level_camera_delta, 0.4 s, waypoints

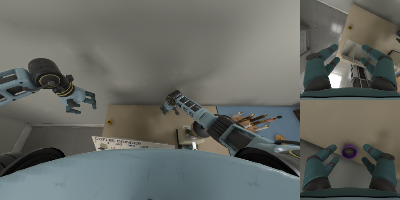R 139 793 342, -4 100 7, -87 0 -49, 61, tips 19 -39 131, 19 38 131, -19 38 131, -19 -38 131. L -296 466 215, 0 100 0, 94 0 34, 53, tips 18 35 131, 19 -35 131, -19 -34 131, -19 35 131. Base. Head 0 62. Camera 1591, 0 88 47, 100 0 0

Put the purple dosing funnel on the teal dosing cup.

R501541505500500500501t500500500i500500500m500500500r500500500 L500500500500500500501t500500500i500500500m500500500r500500500 B500500500 E500500
